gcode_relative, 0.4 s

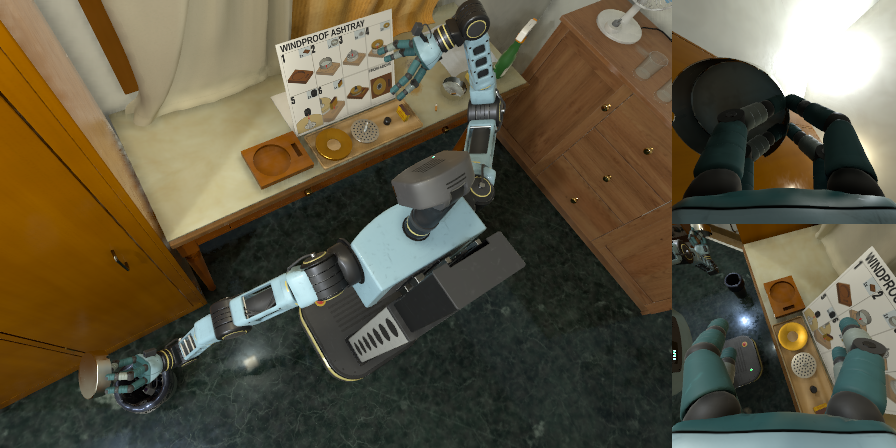R 429 -166 1144, 24 68 -70, 94 -33 0, 112, tips 19 -66 131, 19 66 131, -19 66 131, -19 -66 131. L 152 800 745, 0 77 64, -74 -43 52, 0, tips 19 8 130, 19 -4 129, -19 -5 129, -19 7 131. Base. Camera -107 453 1903, 28 -31 -91, -52 -85 13

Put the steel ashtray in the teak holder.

T1 G91 G1 X-0.6 Y-0.6 Z32.4
T2 G91 G1 X-0.7 Y-0.2 Z31.7
T2 M100 (thumb) 0.1 -1.3 -1.2
T2 M100 (ring) 0.0 0.0 -1.0
